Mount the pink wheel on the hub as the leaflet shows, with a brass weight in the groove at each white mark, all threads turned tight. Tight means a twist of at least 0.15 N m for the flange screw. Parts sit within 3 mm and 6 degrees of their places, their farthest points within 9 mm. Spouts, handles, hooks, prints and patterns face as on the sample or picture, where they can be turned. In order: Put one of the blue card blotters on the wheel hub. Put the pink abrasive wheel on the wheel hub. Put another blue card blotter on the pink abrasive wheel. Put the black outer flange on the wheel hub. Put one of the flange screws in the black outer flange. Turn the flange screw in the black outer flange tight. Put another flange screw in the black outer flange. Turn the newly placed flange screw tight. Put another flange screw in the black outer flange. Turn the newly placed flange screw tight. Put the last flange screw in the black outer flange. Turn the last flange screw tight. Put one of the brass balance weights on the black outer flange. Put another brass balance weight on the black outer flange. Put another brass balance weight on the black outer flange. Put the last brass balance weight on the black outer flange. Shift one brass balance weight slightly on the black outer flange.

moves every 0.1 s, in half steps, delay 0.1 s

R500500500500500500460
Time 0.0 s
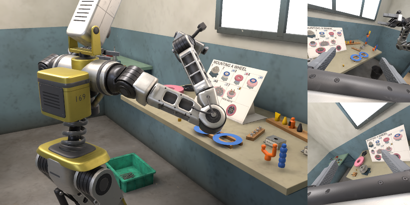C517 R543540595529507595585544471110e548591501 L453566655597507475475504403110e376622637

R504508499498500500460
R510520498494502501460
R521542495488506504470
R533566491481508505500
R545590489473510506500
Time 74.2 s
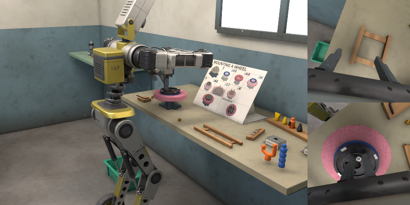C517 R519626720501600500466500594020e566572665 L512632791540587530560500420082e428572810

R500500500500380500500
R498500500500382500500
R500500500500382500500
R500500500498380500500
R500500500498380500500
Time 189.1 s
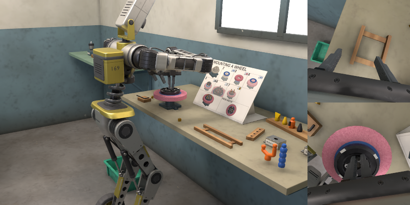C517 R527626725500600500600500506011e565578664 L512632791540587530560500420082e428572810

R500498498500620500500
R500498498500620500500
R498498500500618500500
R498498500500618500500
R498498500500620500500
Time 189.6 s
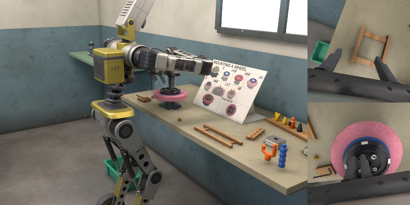C517 R527626725500600500549500413011e565581665 L512632791540587530560500420082e428572810

R498498500500620500500
R498498500500618500500
R498498500500610500500e498504502
R498498500500570500500
R498498500500526500500
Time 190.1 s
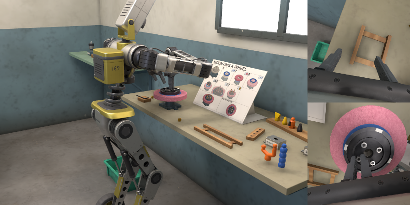C517 R527626725501600499445500417011e564583665 L512632791540587530560500420082e428572810

hold
hold
R498498500500450500510
R498498500500400502500
R498498500500380502500
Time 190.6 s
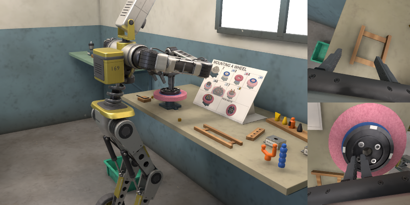C517 R527626725501600499447500415012e564583665 L512632791540587530560500420082e428572810

R502500500500380500500
R502500500500380500500
R500500500500380500500
R500500500500382500500
R500500500500382500500
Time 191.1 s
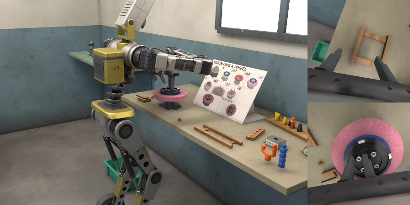C517 R527626725500600500553500415021e565580665 L512632791540587530560500420082e428572810

R500500500500380500500
R500500500500380500500
R500500500500382500500
R500500500500382500500
R500500500500380500500
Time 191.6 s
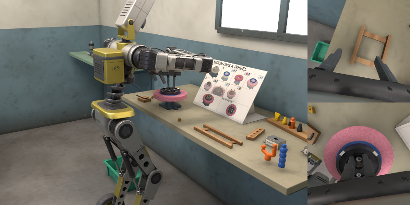C517 R527626725500600500600500499021e565577665 L512632791540587530560500420082e428572810

R502500500500380500500
R500500500500382500500
R500500500500382500500
R500500500498380500500
R500500500498380500500
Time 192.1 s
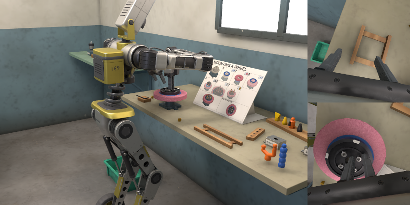C517 R527626725500600500535500594021e566575664 L512632791540587530560500420082e428572810

R500500500500380500500
R500498500500380500500
R500498500500382500500
R500500500500382500500
R500500500500380500500
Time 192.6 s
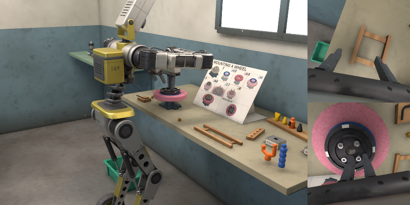C517 R527626725500600500431500572021e566573665 L512632791540587530560500420082e428572810

R500500500500380500500
R500500500500382500500
R500500500498390500500
R500500500500430500500
R500500500500474500500
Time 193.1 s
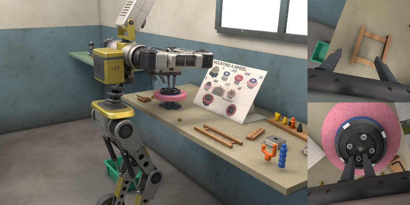C517 R527626725500600500402500481021e566572665 L512632791540587530560500420082e428572810

hold
hold
R500500500500550500479
R500500500500600500500
R500500500500618500500
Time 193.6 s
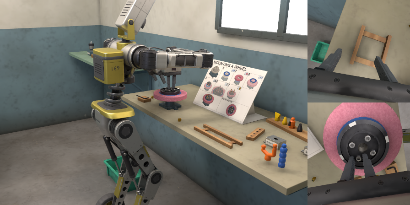C517 R527626725500600500403500474019e566572665 L512632791540587530560500420082e428572810

R500500500500620500500
R500500500500620500500
R500500500500620500500
R500500500500620500500
R498500500500618500500
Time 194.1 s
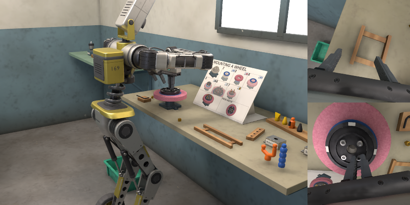C517 R527626725500600500426500568010e566573664 L512632791540587530560500420082e428572810

R498500500500618500500
R498500500500620500500
R498500500500620500500
R498500500500618500500
R498500500500618500500
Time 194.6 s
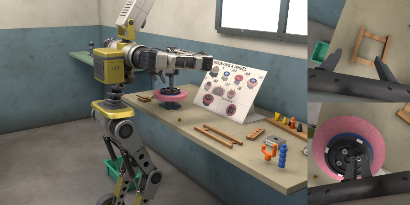C517 R527626725500600500529500596010e566575664 L512632791540587530560500420082e428572810

R498500500500620500500
R498500500500620500500
R500500500500620500500
R500500500500620498500
R500500500500620498500
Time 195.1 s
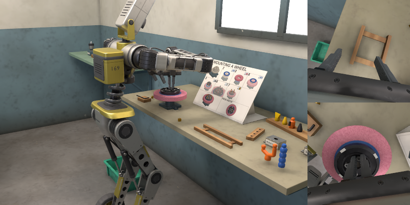C517 R527626725500600500599500516010e565577664 L512632791540587530560500420082e428572810

R500500500502618500500
R500500500502618500500
R500500500500620500500
R500500500500620500500
R500500500500620500500
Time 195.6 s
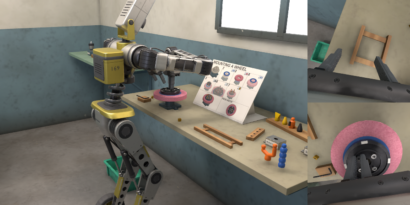C517 R527626725500600500558500418010e565580664 L512632791540587530560500420082e428572810

R500500500500620500500
R500500500500620500500
R500500500500610500500
R500500500500568500500
R500500500500526500500
